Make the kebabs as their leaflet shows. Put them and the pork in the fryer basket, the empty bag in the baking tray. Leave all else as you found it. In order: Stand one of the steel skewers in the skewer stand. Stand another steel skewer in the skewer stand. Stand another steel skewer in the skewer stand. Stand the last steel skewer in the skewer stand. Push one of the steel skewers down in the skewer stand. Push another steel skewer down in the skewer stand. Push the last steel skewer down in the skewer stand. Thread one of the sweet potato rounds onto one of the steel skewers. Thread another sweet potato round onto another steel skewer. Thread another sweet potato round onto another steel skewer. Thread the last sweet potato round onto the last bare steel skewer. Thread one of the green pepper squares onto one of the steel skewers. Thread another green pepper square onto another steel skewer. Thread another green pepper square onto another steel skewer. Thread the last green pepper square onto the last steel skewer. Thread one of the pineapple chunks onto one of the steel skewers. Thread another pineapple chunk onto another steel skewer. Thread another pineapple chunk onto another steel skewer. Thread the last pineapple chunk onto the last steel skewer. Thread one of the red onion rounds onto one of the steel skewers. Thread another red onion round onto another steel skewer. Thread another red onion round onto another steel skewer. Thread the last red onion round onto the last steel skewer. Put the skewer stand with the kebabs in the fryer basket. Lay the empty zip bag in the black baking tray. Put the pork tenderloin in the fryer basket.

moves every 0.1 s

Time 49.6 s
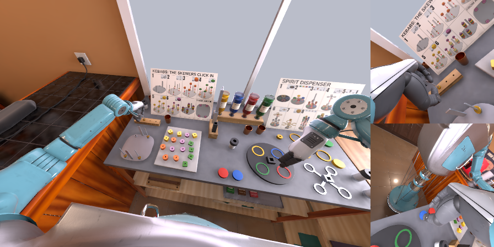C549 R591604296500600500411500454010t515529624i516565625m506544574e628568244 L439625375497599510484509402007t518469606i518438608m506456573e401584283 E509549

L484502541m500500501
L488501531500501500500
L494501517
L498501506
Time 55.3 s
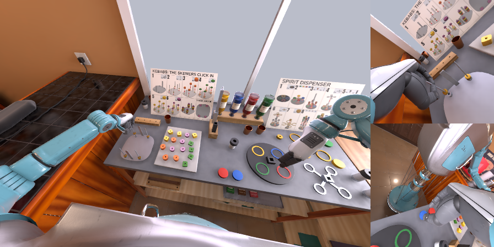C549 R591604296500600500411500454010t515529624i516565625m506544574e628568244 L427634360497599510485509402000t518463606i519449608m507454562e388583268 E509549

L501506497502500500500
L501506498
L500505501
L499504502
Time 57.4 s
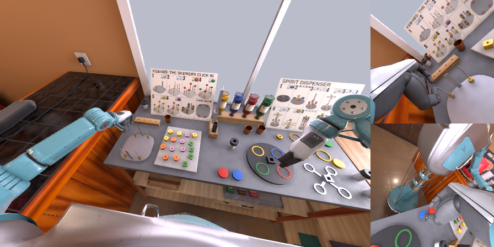C549 R591604296500600500411500454010t515529624i516565625m506544574e628568244 L427629359497599511485511402007t518470606i518440608m507455566e386581268 E509549

L502486498494500498500m500500506
L503490498493500498500m500501505
L503493498493500498500m500501504e500492509
L502497498495501499500m500501503
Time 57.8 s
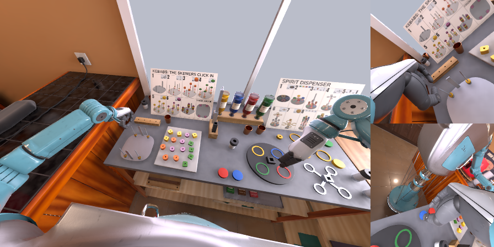C549 R591604296500600500411500454010t515529624i516565625m506544574e628568244 L428624358500600502486502401007t518469606i518438608m507456572e386578271 E509549

hold
hold
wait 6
Lt500501502i499498502m499500501
Lt500507509i499490511m499499512
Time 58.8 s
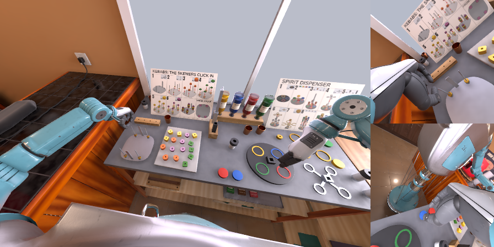C549 R591605296500600500411500454010t515529624i516565625m506544574e628568244 L428624358500600500485500401007t518469607i518436610m506457575e386577272 E509549

Lt500520517i499475517m498491532
Lt501534516i502464513m498462547
Lt500533508i504471505m498440537
Lt497524500m500447518
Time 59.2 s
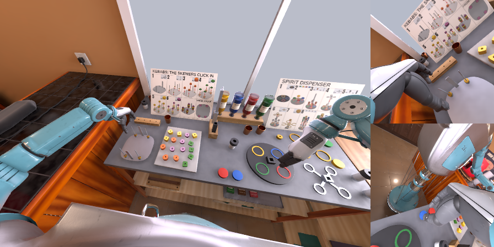C549 R591605296500600500411500454010t515529624i516565625m506544574e628568244 L428624358500600500485500401084t518504625i519398625m504412626e386577272 E509549

Li503493499m501473502
Li501497499m500490499
hold
Lt502491501m500508500
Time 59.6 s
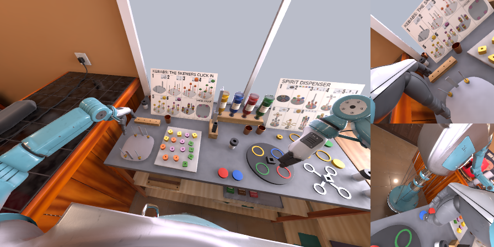C549 R591605296500600500411500454010t515529624i516565625m506544574e628568244 L428624358500600500485500401096t515511623i521396625m504394625e386577272 E509549

Lt503482502i501505501m500521500
Lt504470502i501521504m500520501
Lt504470500i501520504m500516501
Li500511501m500515500
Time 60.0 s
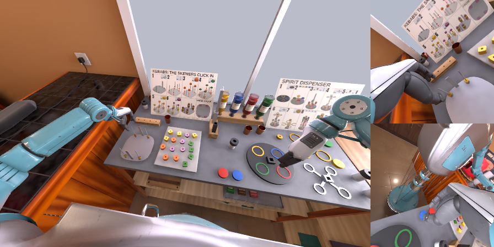C549 R591605296500600500411500454010t515529624i516565625m506544574e628568244 L428624358500600500485500401047t520480626i522418629m504418626e386577272 E509549

Li500501500m500515500
Lm500514499
hold
hold
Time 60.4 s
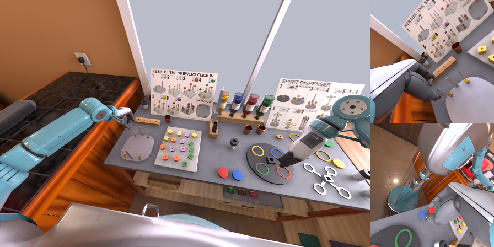C549 R591605296500600500411500454010t515529624i516565625m506544574e628568244 L428624358500600500485500401031t521473625i522420629m504433625e386577272 E509549

hold
hold
L500507500t494498500i500479496m500503500
L500515500t494495500i499481496m500505500
L500523500m500505500
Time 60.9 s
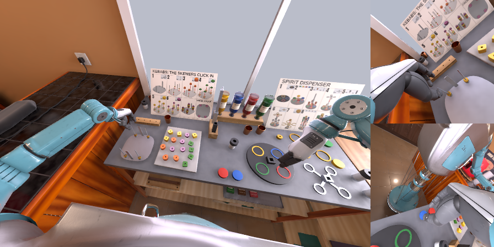C549 R591605296500600500411500454010t515529624i516565625m506544574e628568244 L428627358500600500485500401034t517471625i521408628m504436625e386578271 E509549

L500528500t498495500m500505500
L500531500t500495500m500505500
L500531500t500495500m500505500
L500528500t500495500i501491498m500505500
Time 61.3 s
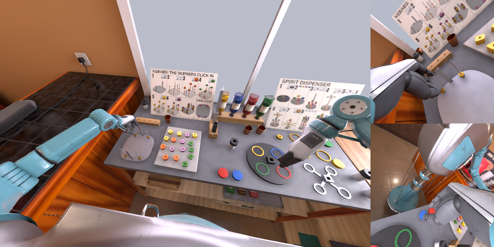C549 R591605296500600500411500454010t515529624i516565625m506544574e628568244 L428639358500600500485500401026t515465625i520405627m504443626e390583270 E509549

L500525499t500495500m500505500
L499518499t500495500m500505500
L499513498t500495500m500504500
L499512497t500496498i500501500m500501499
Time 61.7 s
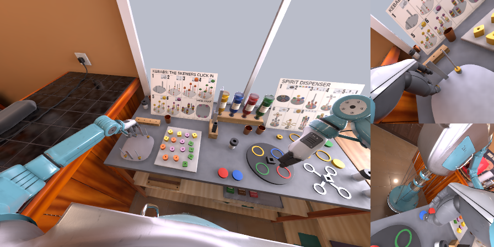C549 R591605296500600500411500454010t515529624i516565625m506544574e628568244 L428647358500600501485501401021t515460625i521398626m504449625e392586270 E509549

L499513495t500493497i500504501m500502500
L499513495t501489495i500506501m500502499
L499511495t501489496i500504501
L500505497
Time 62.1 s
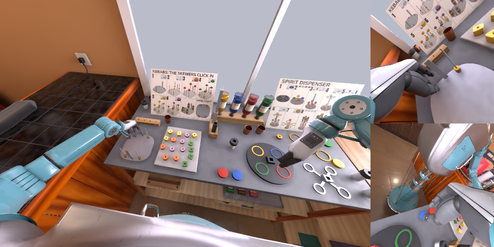C549 R591605296500600500411500454010t515529624i516565625m506544574e628568245 L427648358500600501485501401009t516455623i521408628m504453622e392586270 E509549

L501498501
L501496503
Lm500500501
L500498501t499500500i500497499m500499501
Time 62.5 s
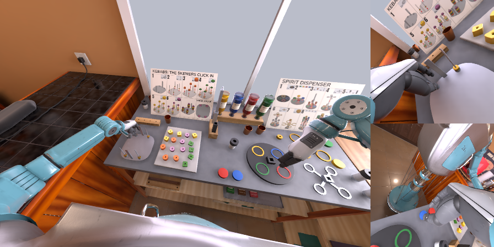C549 R591605296500600500411500454010t515529624i516565625m506544574e628568244 L428647357500600500485500401007t517451622i521407628m504452623e392586269 E509549

Lt499503501i500495498m500498501
hold
hold
L500499500
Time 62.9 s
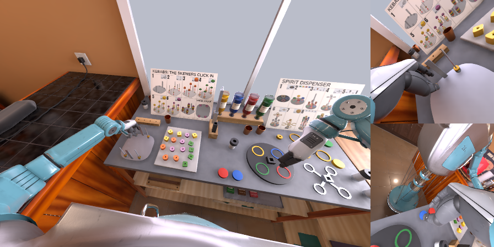C549 R591605296500600500411500454010t515529624i516565625m506544574e628568244 L428647358500600500485500401010t517453622i521406628m504450624e392586270 E509549

L500498500t498515502i500492498m500488502
L500496501t498517502i500497498m500486502
L500492500i500503498m500488501
L500482500m500495500
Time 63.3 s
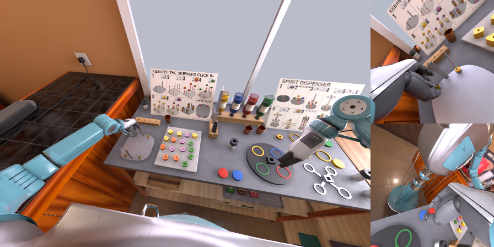C549 R591605296500600500411500454010t515529624i516565625m506544574e628568244 L428644358500600500485500401031t515469624i521407627m504437625e391585270 E509549

L500471500
L500460500i500506499
L500455500i500511500
L500462499i500511500
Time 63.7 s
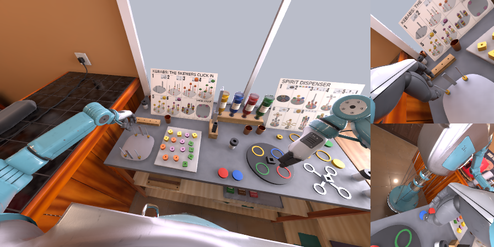C549 R591605296500600500411500454010t515529624i516565625m506544574e628568244 L428627358500600501485501401028t515470624i521416626m504436625e387580271 E509549

L500475496i500511500
L498487490i500512500
L498495488i500512500
Lt500501500i500509500
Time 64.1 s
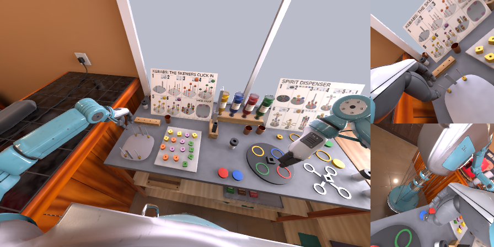C549 R591605296500600500411500454010t515529624i516565625m506544574e628568244 L427622354500600500485500401021t515470624i521430626m504436625e384576269 E509549

Lt501495499i500501499m500501499
Lt501500500i500501500m500499500
L500500497i500502500m500501500
L498500487t500497499i500506499m500501500
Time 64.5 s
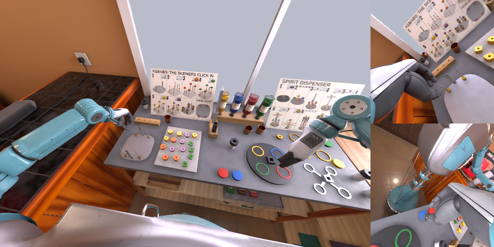C549 R591605296500600500411500454010t515529624i516565625m506544574e628568244 L427622353500600500485500401019t515469624i521433625m504437625e383575269 E509549

L496500476t501492497i500508498m500503499
L494502464t500501500i500502500m500499500
L493503455
L493504451
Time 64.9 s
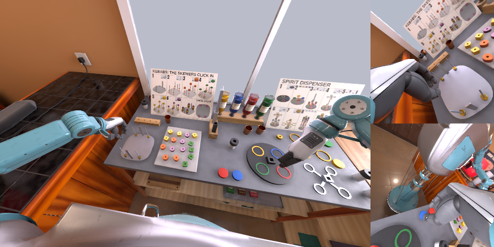C549 R591605296500600500411500454010t515529624i516565625m506544574e628568244 L425623337500600501485501401016t515468624i521437625m504437625e375567259 E509549

L493504455500499500500
L494503464
L498502475499500500500
L501501487
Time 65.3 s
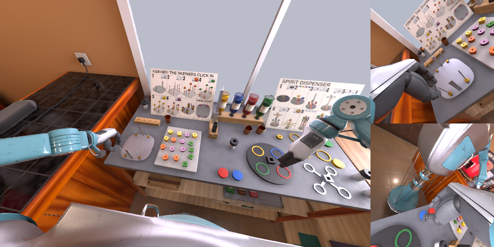C549 R591605296500600500411500454010t515529624i516565625m506544574e628568244 L423624323500600501485501401018t515470624i521436625m504436625e369545256 E509549

hold
L499501500499500500500
hold
L499500500
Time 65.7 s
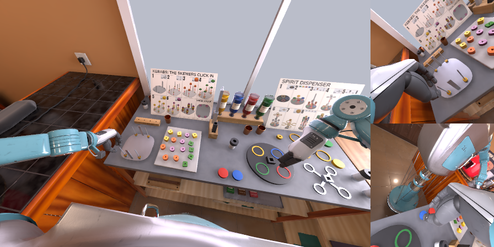C549 R591605296500600500411500454010t515529624i516565625m506544574e628568244 L423624323500600500485500401018t515470624i521436625m504436625e369543257 E509549

hold
hold
hold
hold
L500506503t500497500i500504500m500504500
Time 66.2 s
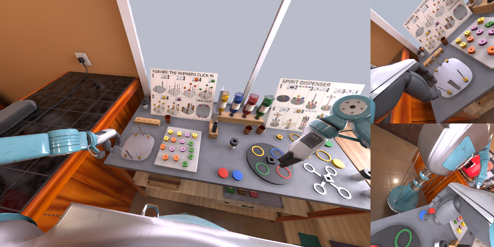C549 R591605296500600500411500454010t515529624i516565625m506544574e628568244 L423624323500600500485500401018t515470624i521436625m504436625e369542257 E509549

L501512506t500496500
L501519505i500504500m500504500
L500524503t500497500i500505500m500504500
L500530501t500497500m500504500
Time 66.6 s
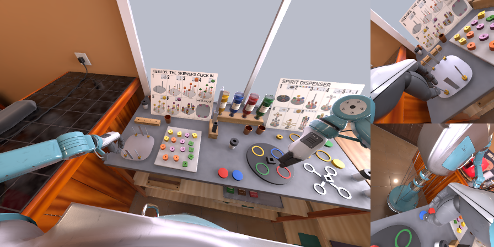C549 R591605296500600500411500454010t515529624i516565625m506544574e628568244 L423633325500600500485500401008t516465624i521442625m504442625e371559251 E509549

L501534499t500497500i500505500m500505500
L501533499t500497500i500505500m500505500
L500528500t500497500i500505500m500505500
L499521499t499497500i500504500m500504500
